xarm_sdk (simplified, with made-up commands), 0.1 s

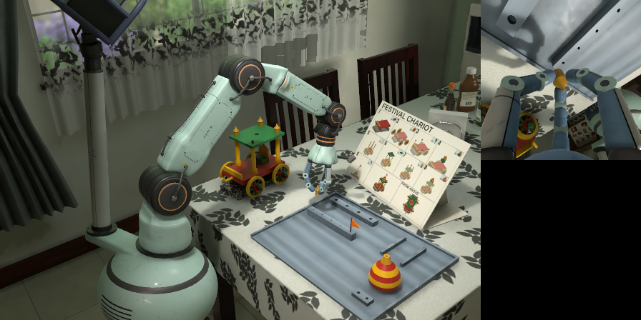R 403 -240 101, -26 3 -96, -96 6 27, 17, tips 0 -17 146, 14 8 147, -14 8 147. Base. Camera -853 -870 961, 71 53 -47, 57 -82 -6
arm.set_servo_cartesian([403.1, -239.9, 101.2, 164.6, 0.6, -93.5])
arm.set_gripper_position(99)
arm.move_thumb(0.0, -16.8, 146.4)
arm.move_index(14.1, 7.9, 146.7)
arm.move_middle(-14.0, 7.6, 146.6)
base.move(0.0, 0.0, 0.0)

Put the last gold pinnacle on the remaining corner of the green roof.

arm.set_servo_cartesian([406.3, -194.8, 134.1, 166.3, 1.2, -81.9])
arm.set_gripper_position(11)
arm.move_thumb(0.0, -11.8, 144.3)
arm.move_index(6.6, 3.7, 143.3)
arm.move_middle(-6.8, 4.2, 143.2)
